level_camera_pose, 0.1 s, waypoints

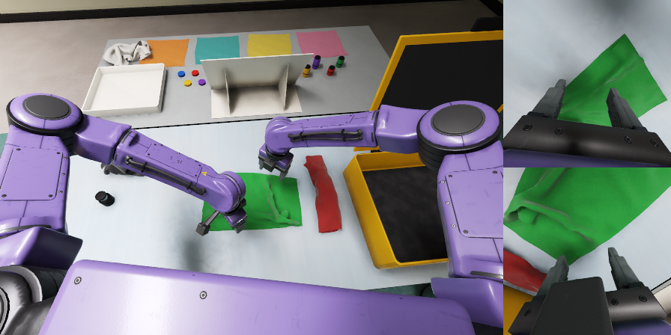R 71 666 367, -2 100 3, -82 -3 57, 68. L -60 673 204, 0 100 0, -61 0 79, 69. Base. Head 6 60. Camera 774, 0 87 50, 100 0 0
R518667342498600503418497557068 L485668301500600500439500579069 B500500500 E500500

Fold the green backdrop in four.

R511669345501600500408501539068 L492671301500600500416500554070 E500499
